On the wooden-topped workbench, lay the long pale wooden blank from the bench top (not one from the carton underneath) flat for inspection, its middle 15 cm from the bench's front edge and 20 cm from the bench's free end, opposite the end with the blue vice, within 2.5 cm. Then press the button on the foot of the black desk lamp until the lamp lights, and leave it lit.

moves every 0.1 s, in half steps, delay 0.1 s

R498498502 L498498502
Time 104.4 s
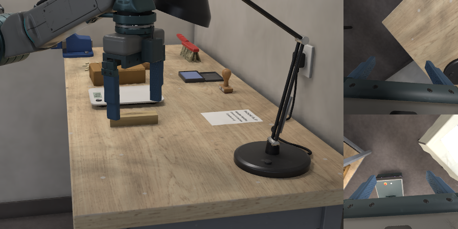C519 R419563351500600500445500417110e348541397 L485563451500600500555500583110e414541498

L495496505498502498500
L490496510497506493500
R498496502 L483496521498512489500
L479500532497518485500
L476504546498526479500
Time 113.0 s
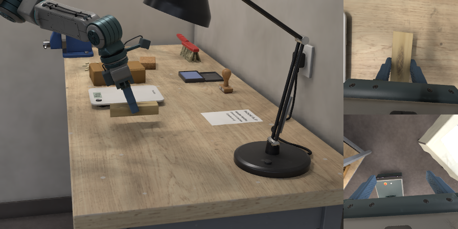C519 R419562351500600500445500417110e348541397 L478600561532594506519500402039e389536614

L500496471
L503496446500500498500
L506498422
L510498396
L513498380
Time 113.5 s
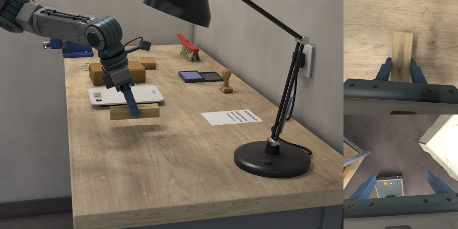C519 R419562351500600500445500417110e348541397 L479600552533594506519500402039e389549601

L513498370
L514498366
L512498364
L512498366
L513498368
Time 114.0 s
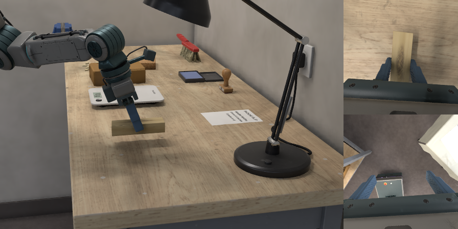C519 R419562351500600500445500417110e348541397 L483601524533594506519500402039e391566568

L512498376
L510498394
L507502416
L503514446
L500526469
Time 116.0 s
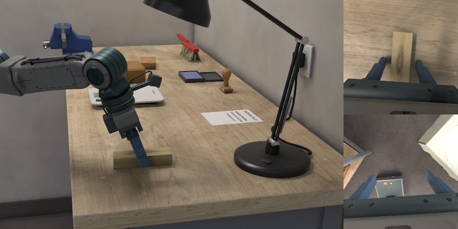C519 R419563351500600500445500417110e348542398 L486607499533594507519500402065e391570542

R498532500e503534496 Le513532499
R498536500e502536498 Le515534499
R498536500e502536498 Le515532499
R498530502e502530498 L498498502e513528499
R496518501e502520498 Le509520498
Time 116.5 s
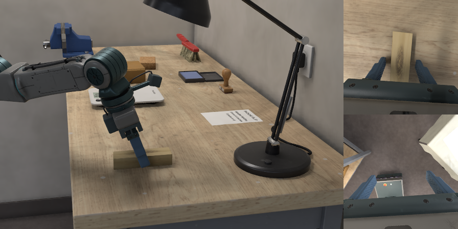C519 R419571351500600500445500417110e348550397 L486607498533594507519500402065e393577542

hold
hold
hold
L498484500
R498500500 L500472500
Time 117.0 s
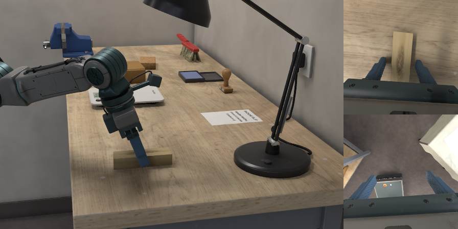C519 R418572351500600500445500417110e348551397 L486607499533594507519500402065e393578542

L509458498499504496500
L519456498500506492500
L538464494501510486500
L559476492500512480460
L587488485501516474460
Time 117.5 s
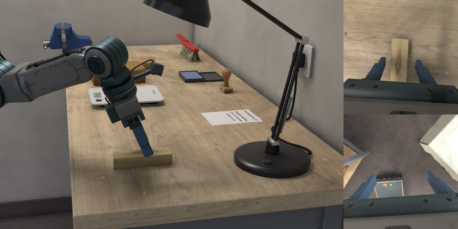C519 R418572351500600500445500417110e348551397 L490600498539592506516499401065e397577542

L610490480500518469460
L627490478501520467500
L634490477501520467460
L636490475501518467469
L634490477501518467500
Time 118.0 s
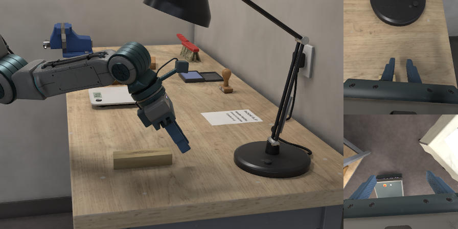C519 R419573351500600500445500417110e348551397 L515599494557582500502498400025e407570536

L623492479501514474500
L608494482500512480500
L595496485501508486500
L582500489
L565500493499502494500
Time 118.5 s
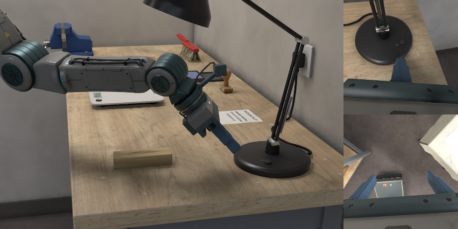C519 R419573351500600500445500417110e348551397 L540599490569572495493500400000e420559528

L546500495
L525498497
hold
L500496500
hold
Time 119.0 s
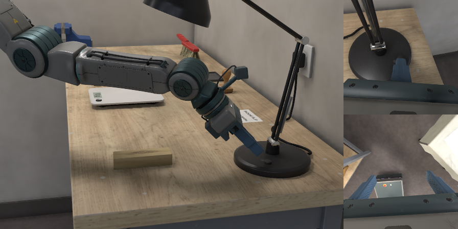C519 R419573351500600500445500417110e348551397 L548599489570571494492499400000e425553525

hold
hold
L502496500
L506498499
L510498500502500500500
L510498500
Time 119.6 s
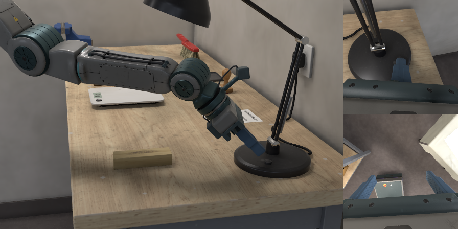C519 R419573351500600500445500417110e348551397 L550600489570571494492500400000e426551524

L510498500
L510498500
L510500500
L510502500
L508500500
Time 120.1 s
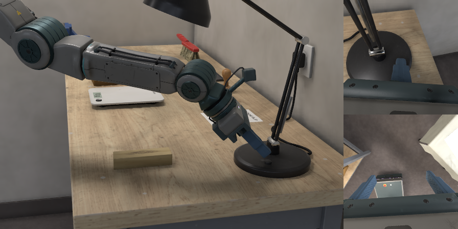C519 R419573351500600500445500417110e348551397 L553600489570571495492500400000e429547522

L506500501
L504500501
L502502500
L498504502
L496506501
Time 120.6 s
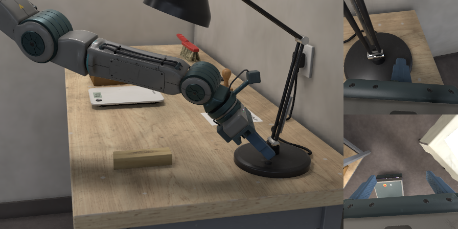C519 R419573351500600500445500417110e348551397 L554602489570571495492500400000e431543520

L496506501
L496506501
L496506501
L494508501
L494510501
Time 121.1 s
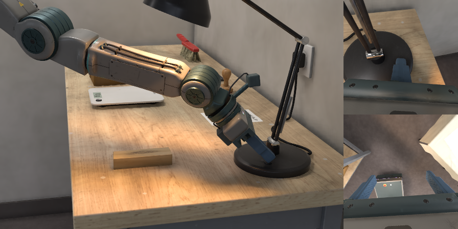C519 R418572351500600500445500417110e348551397 L554603489571571495492500400000e432542520

L498498502500500500500
L496498501
hold
hold
hold
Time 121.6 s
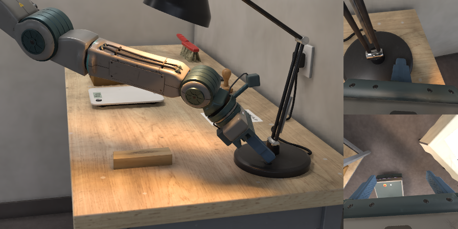C519 R419572351500600500445500417110e348551397 L555603489571570495492500400000e432542520

hold
L494490501
L494484501
L489478502
L485472503
L485478503
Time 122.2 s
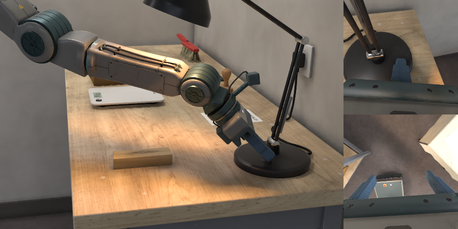C519 R419573351500600500445500417110e348551397 L554601489571571495492500400000e430546522

hold
hold
hold
hold
L492492511
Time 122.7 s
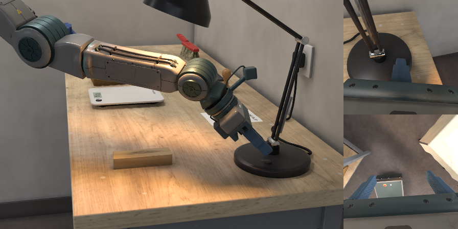C519 R419573351500600500445500417110e348551397 L553599489571571495492500400000e429547522

L484486525
L476480548
L468470567498500498540
L459458588499500496540
L453446596499500494540
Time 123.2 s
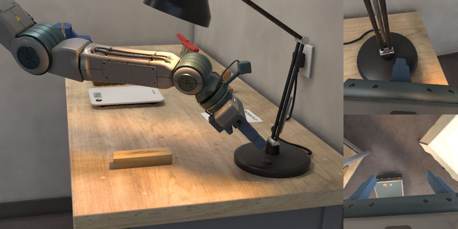C519 R419573351500600500445500417110e348551397 L549596497571570495492500400000e423556534

L450436602500502492540
L451432600500502490540
L454434593500502490540
L461440580498500489540
L471452561500500492540
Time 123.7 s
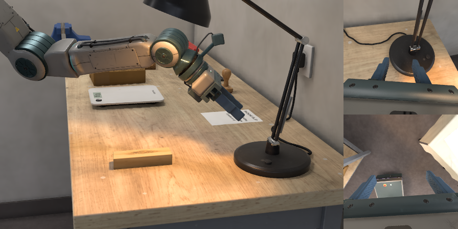C519 R419572351500600500445500417110e348551397 L539584518575566494492500400069e415562559

L479466543499500496531
L487480522
hold
hold
hold
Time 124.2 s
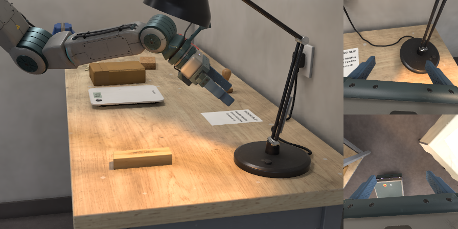C519 R419573351500600500445500417110e348551397 L536579525577564493492500400110e413562567

hold
L498494502
hold
hold
hold
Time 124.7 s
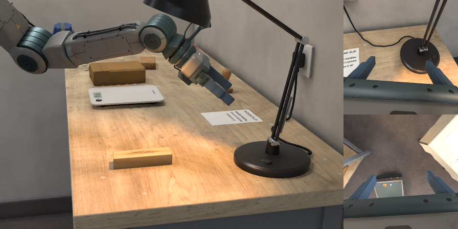C519 R419572351500600500445500417110e348551397 L536579525577564493492500400110e413562567

hold
hold
hold
hold
hold
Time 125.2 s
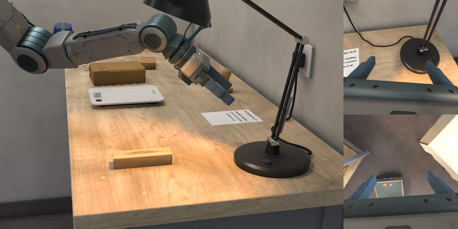C519 R419573351500600500445500417110e348551397 L536579525577564493492500400110e413562567

hold
hold
hold
hold
hold
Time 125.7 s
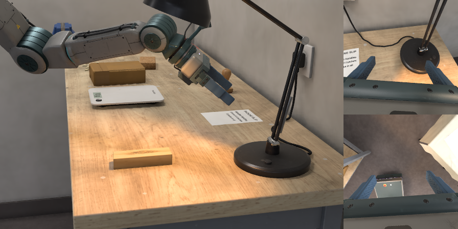C519 R419573351500600500445500417110e348551397 L536579525577564493492500400110e413562567

done
